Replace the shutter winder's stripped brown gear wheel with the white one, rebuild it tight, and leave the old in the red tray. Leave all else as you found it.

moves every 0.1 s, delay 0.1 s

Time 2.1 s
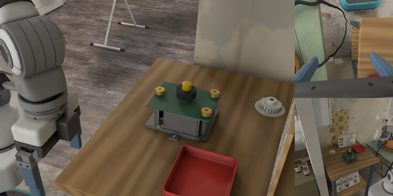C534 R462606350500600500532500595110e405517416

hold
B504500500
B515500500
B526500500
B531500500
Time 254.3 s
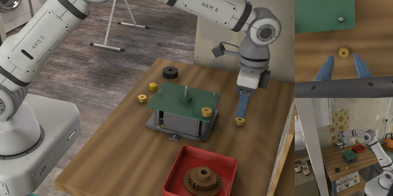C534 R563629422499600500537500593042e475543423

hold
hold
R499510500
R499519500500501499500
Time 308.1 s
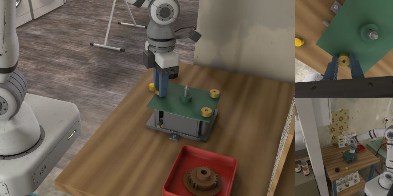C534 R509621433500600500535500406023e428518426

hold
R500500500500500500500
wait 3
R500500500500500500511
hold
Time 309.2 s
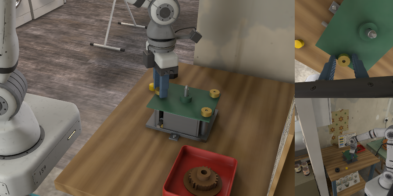C534 R509621433500600500533500406034e428518426

R500500499500460500500
R500500499500444500500
R500500500500439500500
R500499500500438500500
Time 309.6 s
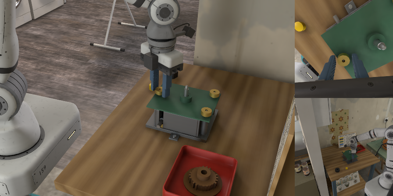C534 R509621433500600500573500432034e428518426

R500500500500437500500
R500500500500438500500
R499500500500438500500
R500500500500438500500
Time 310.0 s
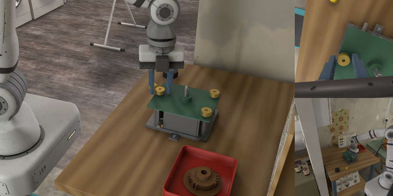C534 R509621433500600500599500515034e428518426

R500500500500438500500
R500500500500438500500
R500499500500438500500
R500499500500438500500
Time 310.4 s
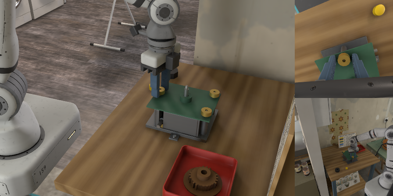C534 R509621433500600500550500587034e428518426

R500500500500438501500
R500500500500454501500
R500500500500478500500
hold
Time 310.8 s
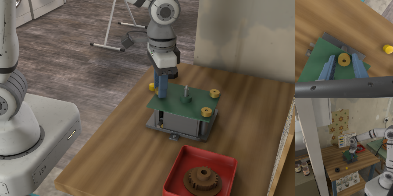C534 R509621433500600500471500596034e429518426

hold
R500500500500500500466
hold
hold
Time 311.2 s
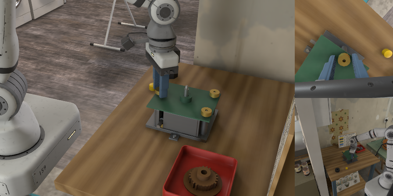C534 R509621433500600500466500594034e428518426

hold
hold
hold
hold
R500500500500513500500
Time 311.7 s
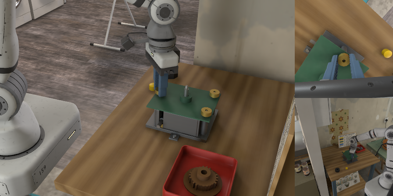C534 R509621433500600500466500594023e428518426

R500500500500533500500
R500500500500546500500
R500500500500550500500
R500500500500550500500
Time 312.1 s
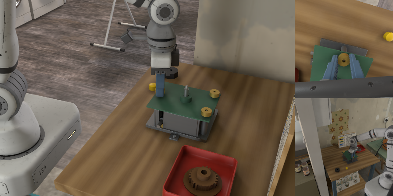C534 R509621433500600500514500599023e428518426

R500500500500550500500
R500500500500551500500
R500500500500551500500
R500500500500551500500
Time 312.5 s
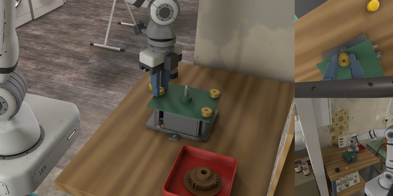C534 R509621433500600500577500564023e428518426

R500500500500550500500
R500500500500540500500
R500500500500525500500
R500500500500515500500
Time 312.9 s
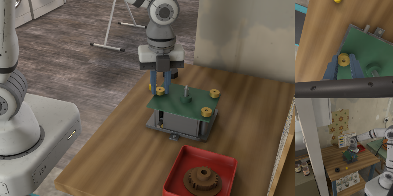C534 R509621433500600500600499507023e428518426

R500500500500512500500
R500500500500511500500
R500500500500511500500
R500500500500511500500
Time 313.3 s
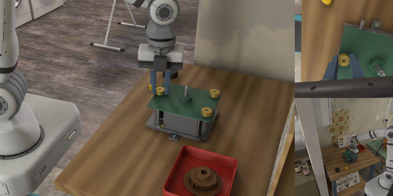C534 R509621433501600500599500490023e428518426

R500500500500511500500
R500500500500511500500
R500500500500511500500
R500500500500509500500
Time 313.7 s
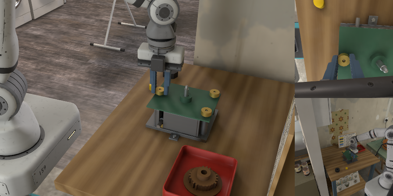C534 R509621433501600500597500474023e428518426

R500500500500507500500
R500500499500505500500
R500500500500498500500
hold
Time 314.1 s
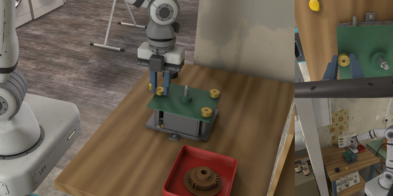C534 R509621433500600500594500467023e428518426

hold
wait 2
R500500500500499500540
R500500500500499500540
R500500500500500500540
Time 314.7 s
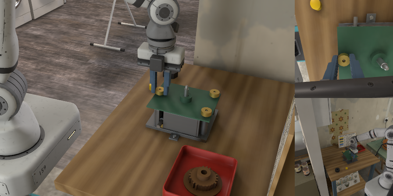C534 R509621433501600500595500469023e428518426

R500500500500500500539
hold
hold
hold
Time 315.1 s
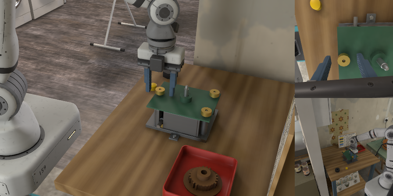C534 R509621433501600500595500469059e428518426

hold
R500496500
R500488500
R500476501500495500500
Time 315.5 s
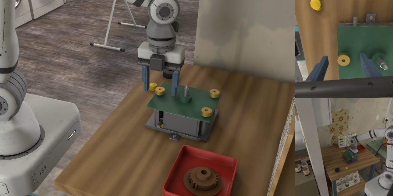C534 R509620433501600500595500469066e428518426

R501463504500486500500
R503464514500479500500
R507481531500476500500
R510499545500475500500
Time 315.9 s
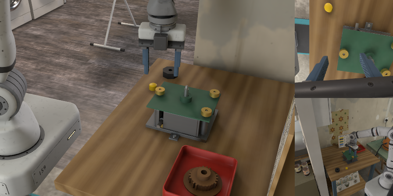C534 R510607437501600500600499491066e423517426

R511509551500476500500
R510512550500476500500
R511515549501476500500
R511518548501476500500
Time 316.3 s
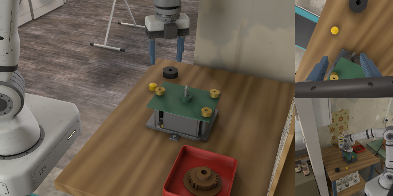C534 R514610458500600500597500526066e430519431

R510520547501476500500
R510522546500475500500
R510525545500475500500
R508527538501479500500
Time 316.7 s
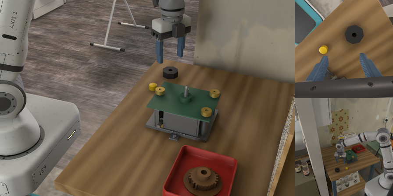C534 R519619477500600500581500559066e441523440

R505528527501488500500
R503522516501495500500
R502511507
hold
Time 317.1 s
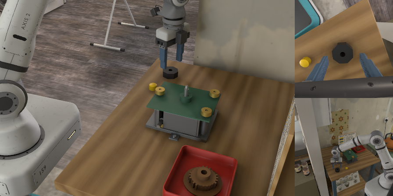C534 R521629488500600500570500571066e449528448

R499499499500500500500
R500500500
R500505500
R499514498
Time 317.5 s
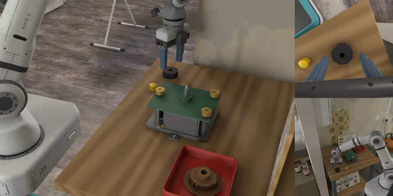C534 R521629488500600501570500571066e449528448

R498520497
R498520498499500500500
R498514499
hold
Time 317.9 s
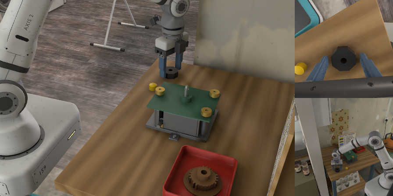C534 R520637487500600500570500571066e451530449

hold
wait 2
R500500500500500500460
R500500500500500500460
R500500500500500500460
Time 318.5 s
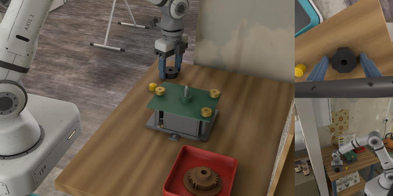C534 R520638487500600500570500571066e452530450

R500500500500500500460
R500500500500500500460
R500500500500500500490
R500500500500500500490
R500500500500500500490
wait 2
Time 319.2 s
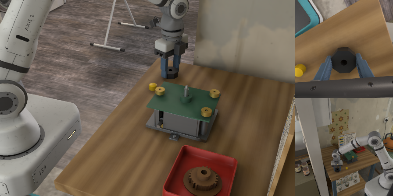C534 R520638487500600500570500571047e452530450

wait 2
R500494500
R500486498
R500472493
R501462485
R503462472
